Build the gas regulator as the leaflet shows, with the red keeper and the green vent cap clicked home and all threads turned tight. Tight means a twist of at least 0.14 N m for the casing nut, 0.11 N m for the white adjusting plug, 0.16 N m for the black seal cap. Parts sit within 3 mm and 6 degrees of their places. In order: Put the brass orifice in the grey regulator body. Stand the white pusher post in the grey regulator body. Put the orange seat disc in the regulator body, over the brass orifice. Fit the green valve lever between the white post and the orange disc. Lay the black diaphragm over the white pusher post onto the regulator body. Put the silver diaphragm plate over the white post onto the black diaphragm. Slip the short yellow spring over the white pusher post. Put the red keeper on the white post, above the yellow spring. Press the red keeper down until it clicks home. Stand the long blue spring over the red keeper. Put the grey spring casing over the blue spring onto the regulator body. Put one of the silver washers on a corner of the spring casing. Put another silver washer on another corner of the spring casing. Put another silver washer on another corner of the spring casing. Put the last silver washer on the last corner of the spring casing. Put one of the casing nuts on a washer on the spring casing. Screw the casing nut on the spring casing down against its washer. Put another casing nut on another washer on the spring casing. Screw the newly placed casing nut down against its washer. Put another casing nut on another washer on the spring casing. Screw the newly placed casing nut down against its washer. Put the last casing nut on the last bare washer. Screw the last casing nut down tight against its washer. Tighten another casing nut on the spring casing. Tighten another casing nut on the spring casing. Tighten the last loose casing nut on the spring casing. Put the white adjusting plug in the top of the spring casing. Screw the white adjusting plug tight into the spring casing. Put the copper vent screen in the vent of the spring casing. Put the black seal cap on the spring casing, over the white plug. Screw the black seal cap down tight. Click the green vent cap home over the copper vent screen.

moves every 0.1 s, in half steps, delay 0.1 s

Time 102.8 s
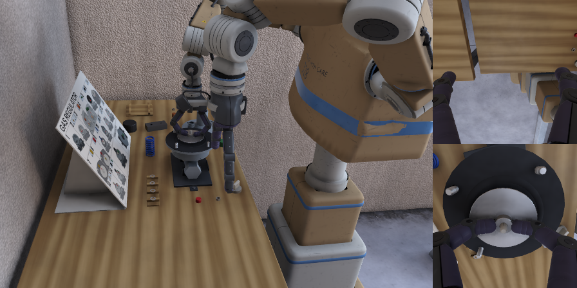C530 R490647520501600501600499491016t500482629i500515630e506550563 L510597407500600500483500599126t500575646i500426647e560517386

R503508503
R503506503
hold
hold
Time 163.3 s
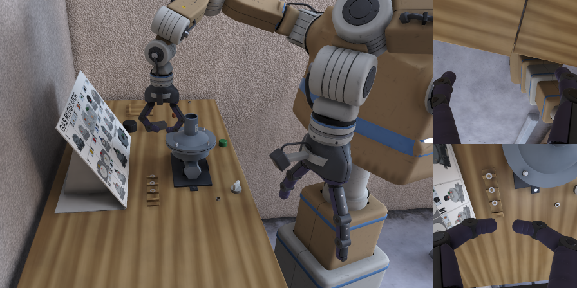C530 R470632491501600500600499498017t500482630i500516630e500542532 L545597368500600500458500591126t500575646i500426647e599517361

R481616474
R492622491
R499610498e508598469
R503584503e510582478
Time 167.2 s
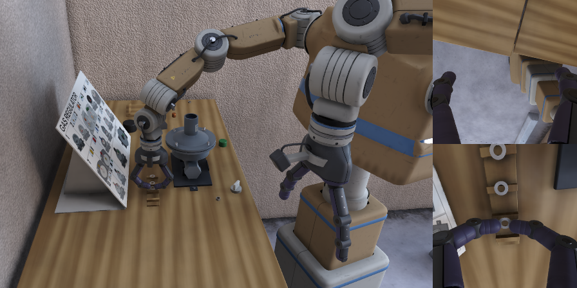C530 R464670483500600500600500503009t500487629i500513630e502573514 L545597368500600500458500591126t500575646i500426647e599517361

R475410576500474497500
R469424600500466500500
R481430613500460500500e492454593
R503432615502456499500e502454601
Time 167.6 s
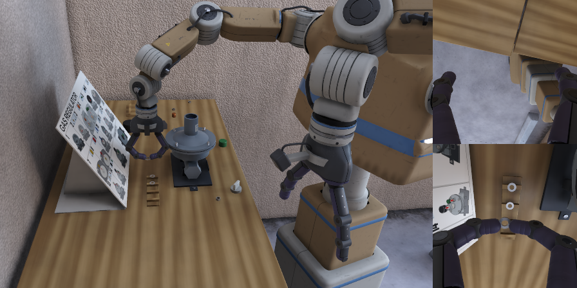C530 R459654495500600499598501517009t500487629i500513630e498557530 L545597368500600500458500591126t500575646i500426647e599517361

R536432608502456499500e515444608
R566438593502460499500
R580456582502462499500
R577480569502466499500
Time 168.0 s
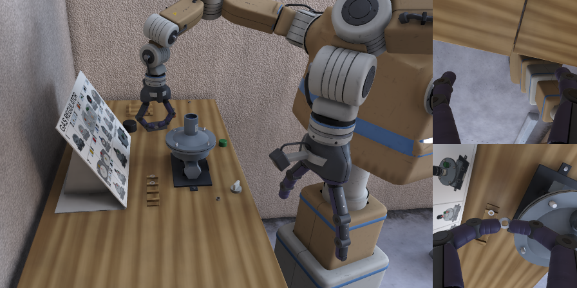C530 R465638521499600499586501551009t500487629i500513630e501546556 L545597369500600500458500591126t500575646i500426647e599517361

R552512543502480499500
R523532517500492497500
R504524502t500505498i500492496
R503508497
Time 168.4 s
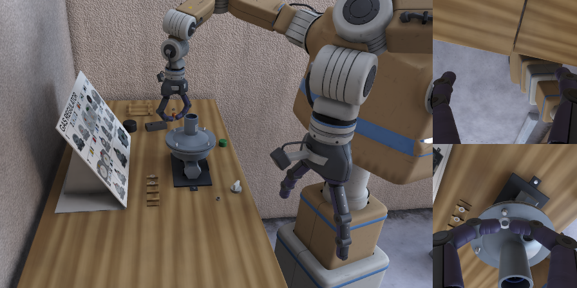C530 R475639531500600499577501564009t500487629i500513630e506546569 L545597369500600500458500591126t500575646i500426647e598517361

R504498499
hold
hold
hold
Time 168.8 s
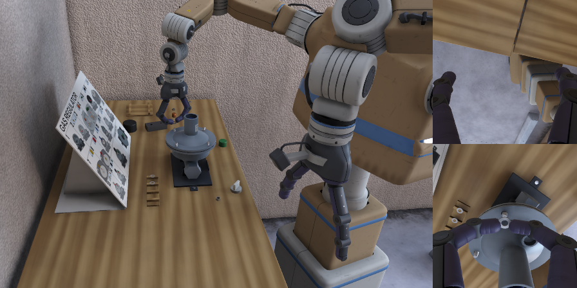C530 R475641531500600499577500564009t500487630i500513630e506547569 L545597369500600500458500591126t500575646i500426647e599517361

R502498496
hold
R503496497
hold
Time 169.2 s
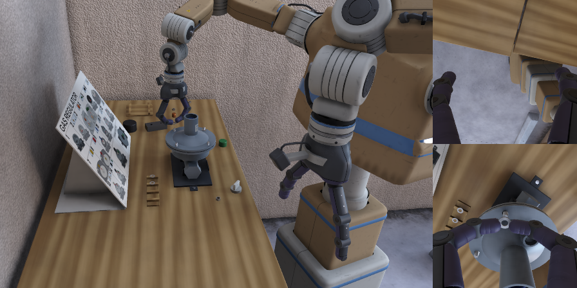C530 R475641530500600499577500564009t500487630i500513630e506547569 L545597369500600500458500591126t500575646i500426647e599517361

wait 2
R502500499501500502500
R503504500
R506506500
R506508500503500500500
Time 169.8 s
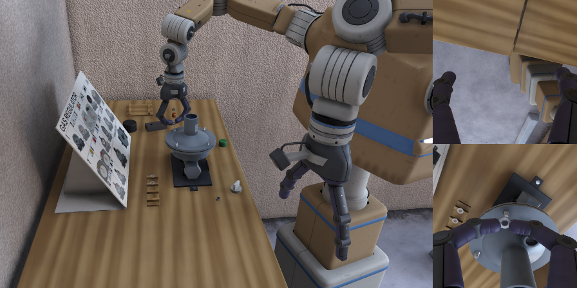C530 R475641530500600500577500564009t500487630i500513630e506547568 L545597369500600500458500591126t500575646i500426647e599517361

R503508500
R502508499
R503508500e496514498
R503508500e496516498
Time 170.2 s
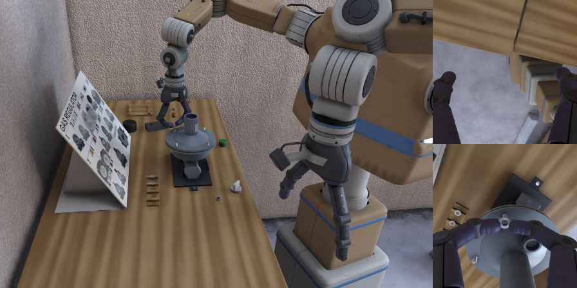C530 R476644530500600501577499564009t500487630i500513630e505548567 L545597369500600500458500591126t500575646i500426647e599517361

R503508500
R503508500
R503508500
R503508500
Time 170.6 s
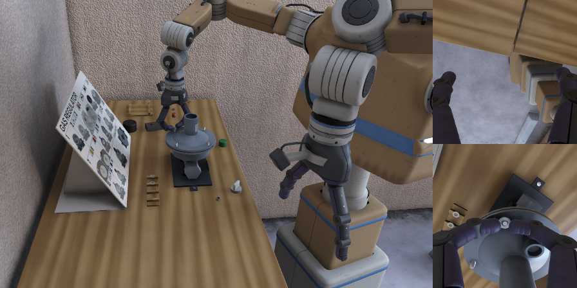C530 R476646530500600501577500564009t500487630i500513630e504551568 L545597369500600500458500591126t500575646i500426647e599517361

R503506500
hold
R503496500
hold
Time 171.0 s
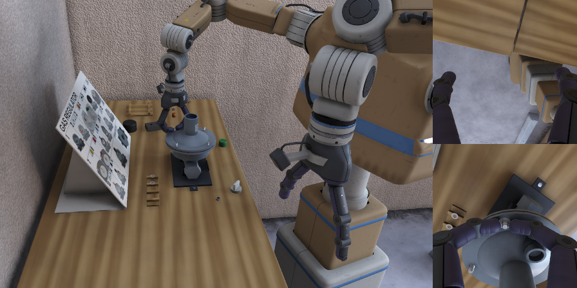C530 R476648530500600501577500564009t500487630i500513630e504552567 L545597369500600500458500591126t500575646i500426647e599517361

hold
hold
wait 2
Rt500504498i500495498
Rt500501499i500498499
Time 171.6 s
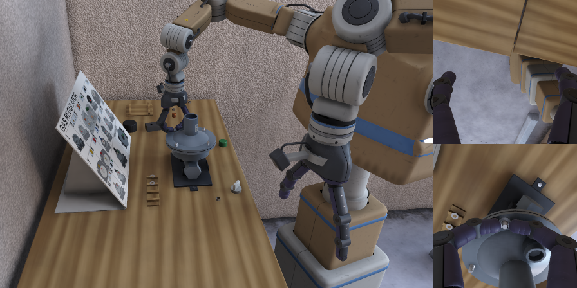C530 R476648530500600501577500564009t500487630i500513630e504552567 L545597369500600500458500591126t500575646i500426647e599517361

Rt500499500i500501500
Rt500496500i500504500
Rt500496500
hold
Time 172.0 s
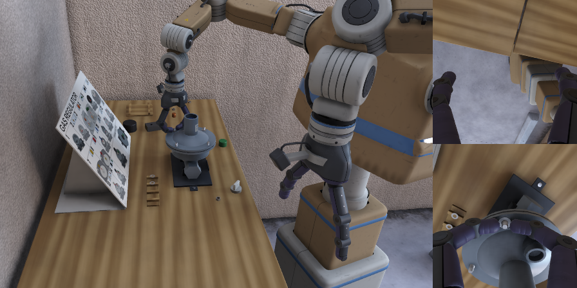C530 R476648530500600501577500564013t500485630i500515630e504552567 L545597369500600500458500591126t500575646i500426647e599517361

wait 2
R502494499
R500476500498498501500
R492458496497502500500
R478448480499520498500
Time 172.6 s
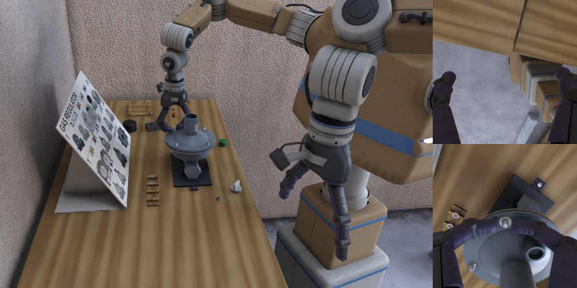C530 R475646530499600500576500565017t500483630i500517631e505551568 L545597369500600500458500591126t500575646i500426647e599517361

R464448454500540500500
R461466426500560500500
R469486408500574500500
R501498408500582500500
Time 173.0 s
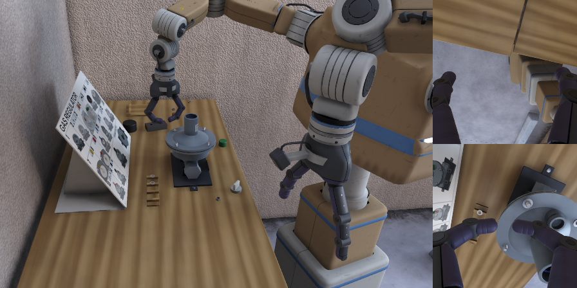C530 R468637521500600499591500541017t500483630i500517631e502547559 L545597369500600500458500591126t500575646i500426647e598517361

R539498420500582500500e491500450
R571496435498578501500e498490473
R584498447498570501500e500488482
R570506465499550498500e499498483
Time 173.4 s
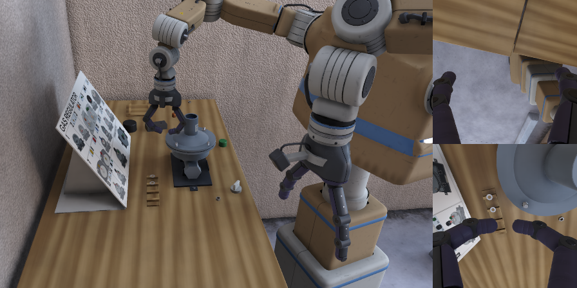C530 R474637503500600500599500483017t500483630i500517631e499547547 L545597368500600500458500591126t500575646i500426647e599517361

R540510479499528498500
R519506492499514498500
hold
R503498503
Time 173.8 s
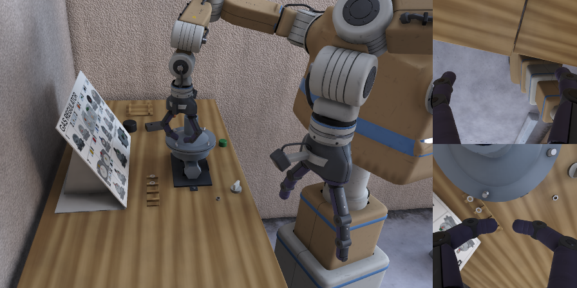C530 R484638497500600499591500458017t500483630i500517631e499547545 L545597368500600500458500591126t500575646i500426647e599517361

hold
hold
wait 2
R503498503
hold
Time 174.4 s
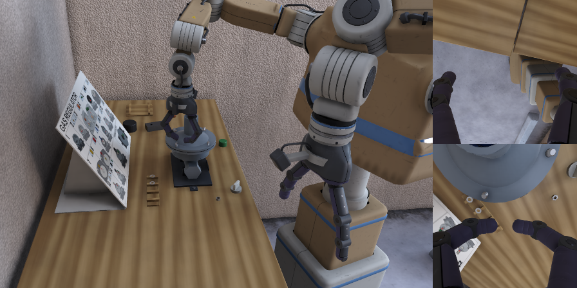C530 R484639498500600499591500458017t500483630i500517631e499548545 L545597368500600500458500591126t500575646i500426647e599517361

hold
hold
B499497503
B497489512
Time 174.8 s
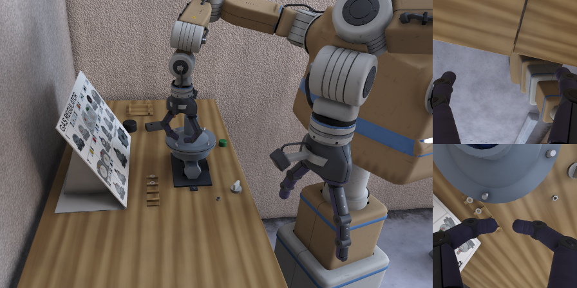C530 R484639498500600499591500458017t500483630i500517631e499548546 L545597368500600500458500591126t500575646i500426647e599517361

B495478523
B493468534
B490458543
B489451551
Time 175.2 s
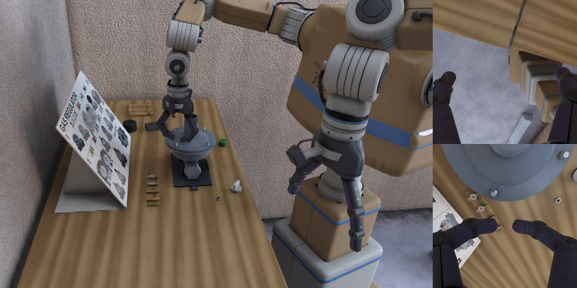C530 R480639499500600499594500466017t500483630i500517631e493548548 L551597375500600500451500587126t500575646i500426647e604517369

B488445557
B488443560
B488441561
B488442561
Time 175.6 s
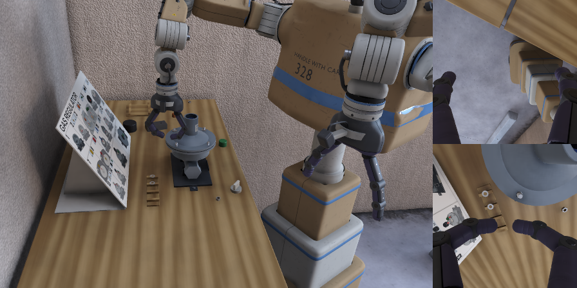C530 R472639501500600499598500482017t500483630i500517631e477548550 L564597391500600500437500578126t500575646i500426647e616517393

B488446556
B489452549
B491459543
B493469533
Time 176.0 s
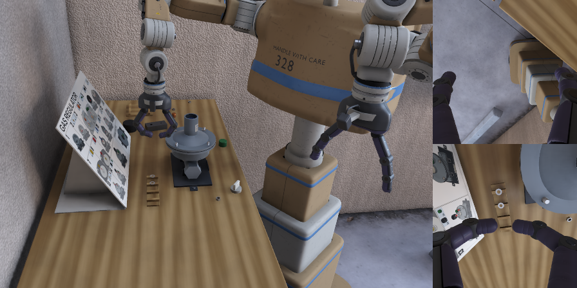C530 R464639502501600499600499498017t500483630i500517631e460548551 L572597408500600500425500566126t500575646i500426647e624517420

B495479522
B497490510
hold
hold
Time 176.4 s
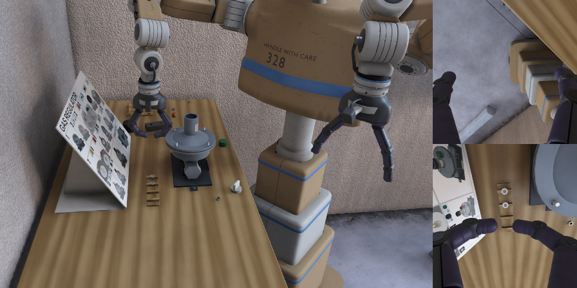C530 R461639501501600499600499504017t500483630i500517631e454548550 L574597414500600500422500562126t500575646i500426647e626517431

hold
hold
hold
hold
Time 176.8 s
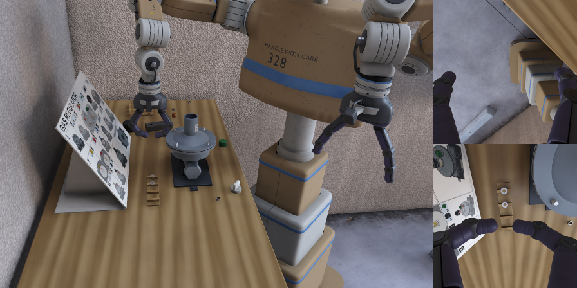C530 R462639501500600499600500504017t500483630i500517631e454548551 L575597413500600500422500562126t500575646i500426647e626517431

hold
R501514502
R500534503
R495562497
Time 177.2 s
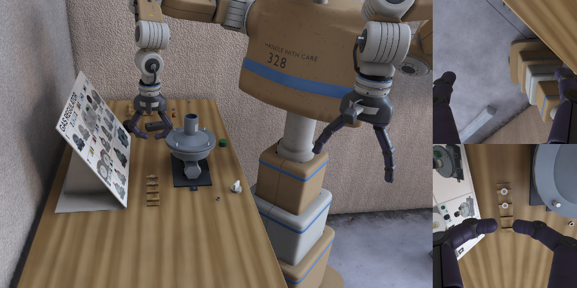C530 R461641501500600499600500504017t500483630i500517631e454548550 L575597413500600500422500562126t500575646i500426647e626517431

R491584492
R496596498
R504590507498502501500
R508572512
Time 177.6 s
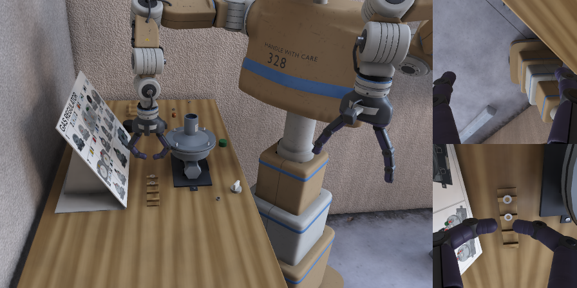C530 R460659500501600500600499504017t500483630i500517631e454559547 L575597413500600500422500562126t500575646i500426647e626517431

R508546512
R504520507
hold
hold
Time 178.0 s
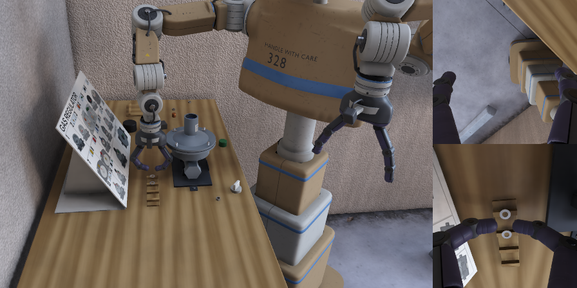C530 R461669502500600499600500503017t500483630i500517631e454567546 L575597414500600500422500562126t500575646i500426647e626517431

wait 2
R501512502
R503528503
R503530503501500502500
R501518502
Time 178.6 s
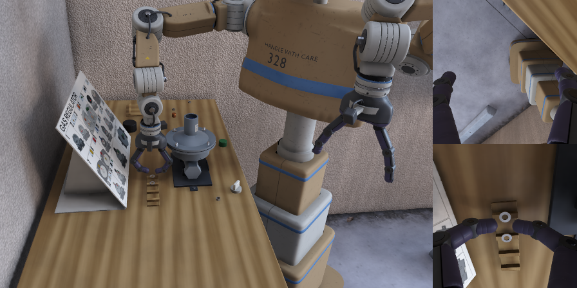C530 R461672502500600499600500503017t500483630i500517631e455569546 L575597413500600500422500562126t500575646i500426647e626517431

R503508500
hold
R501500502
Rt500499501i500501501
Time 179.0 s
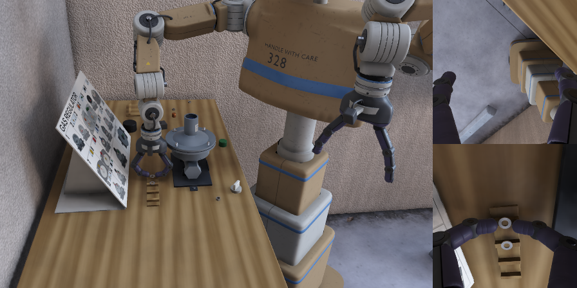C530 R461675502500600500600500503017t500483629i500516630e455571545 L575597413500600500422500562126t500575646i500426647e626517431

Rt500505501i500496501
hold
hold
Rt500503500i500495500
Rt500499499i500498499
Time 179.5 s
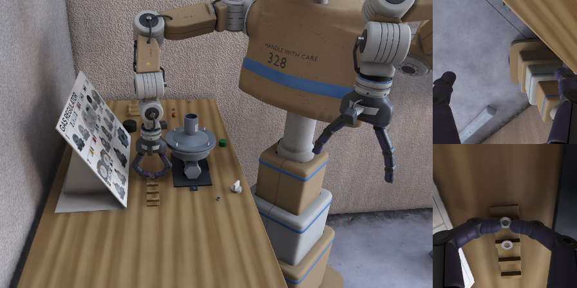C530 R461674502500600500600500503009t500487630i500513630e455571545 L575597413500600500422500562126t500575646i500426647e626517431

Rt500501498i500495497
Rt500504497i500492496
Rt500504498i500493497
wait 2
R502478499499500498500e499482498
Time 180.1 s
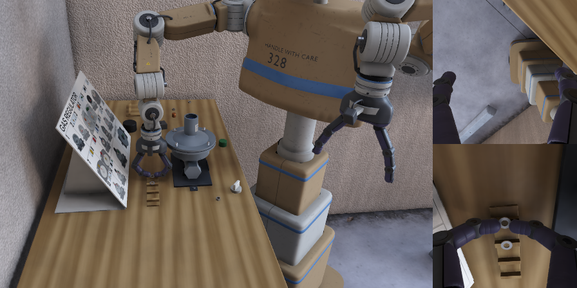C530 R461675502500600500600500503009t500487629i500513630e455571545 L575597413500600500422500562126t500575646i500426647e626517431

R499452493
R493418485
R496392483
R522382495500504500500
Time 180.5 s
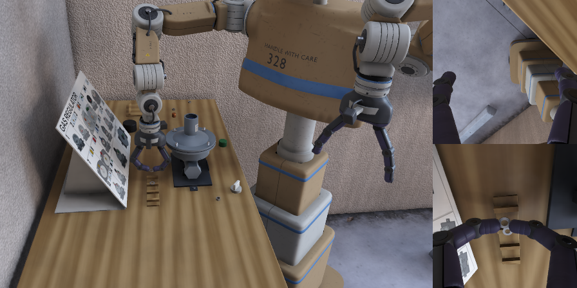C530 R460665500500600499600500503009t500487629i500512630e454564545 L575597413500600500422500562126t500575646i500426647e626517431

R554390514500510500500
R580406529500514500500e502444512
R588430539502516499500e508440504
R568470531502512499500e512466490
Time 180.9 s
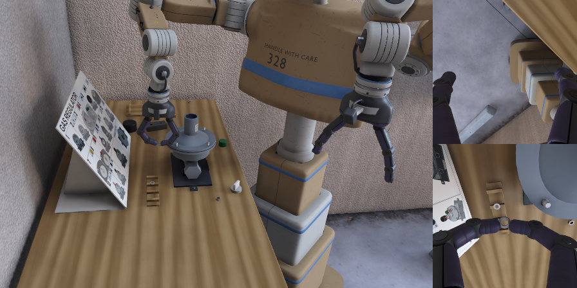C530 R470643501500600498600500497009t500487629i500512630e454551549 L575597414500600500422500562126t500575646i500426647e626517431

R540506519
R519514510502502499500
R507506505502502499500
hold
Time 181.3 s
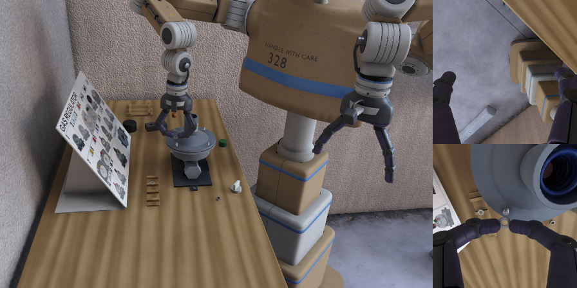C530 R479641506500600498600500491009t500487629i500512630e455547548 L575597413500600500422500562126t500575646i500426647e626517431

hold
hold
R501502502
R503506503
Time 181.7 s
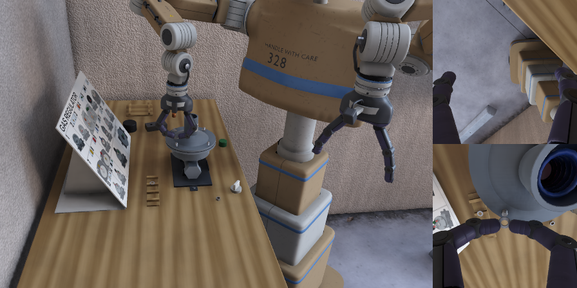C530 R480641506500600499600500491009t500487629i500512630e455547548 L575597413500600500422500562126t500575646i500426647e626517431

R503508503503500500500
R503510503
R501510504
R501510504
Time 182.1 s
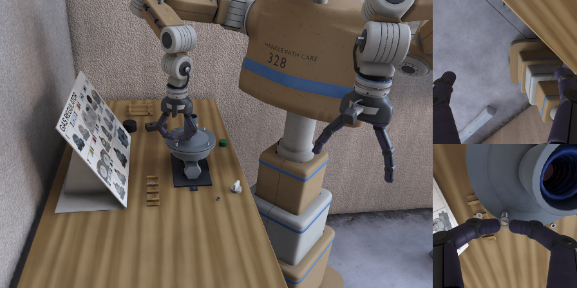C530 R480643506500600500600500491009t500487629i500512630e455549546 L575597413500600500422500562126t500575646i500426647e626517431

R501508502
R501508502
R501508502
R501510502
